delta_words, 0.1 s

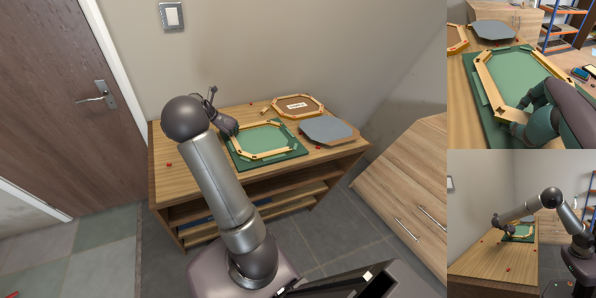R 46 535 635, 28 87 40, 87 -5 -49, 9, tips 17 30 124, 17 63 126, 6 45 63, -10 43 56, -22 42 51. Base. Camera 603, 0 73 68, 100 0 0

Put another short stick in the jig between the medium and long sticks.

R right 5 down 8 near 2 tipaway 0 close 9t502521493i502477491m500500500r500499500l501500500 B500500500
